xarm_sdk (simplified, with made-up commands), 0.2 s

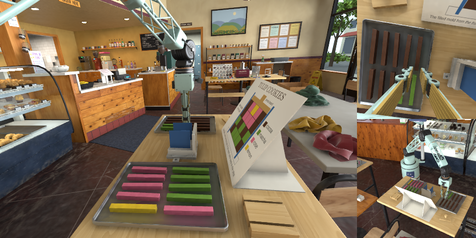R 870 397 57, 0 0 -100, -56 -83 0, 25. Base. Camera 489 -356 367, 38 86 -33, 90 -42 -5
arm.set_servo_cartesian([869.8, 397.4, 57.1, 179.9, -0.1, -33.8])
arm.set_gripper_position(121)
base.move(0.0, 0.0, 0.0)

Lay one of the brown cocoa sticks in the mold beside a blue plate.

arm.set_servo_cartesian([871.2, 397.2, 43.1, 180.1, -0.2, -33.8])
base.move(0.1, 0.1, 0.0)
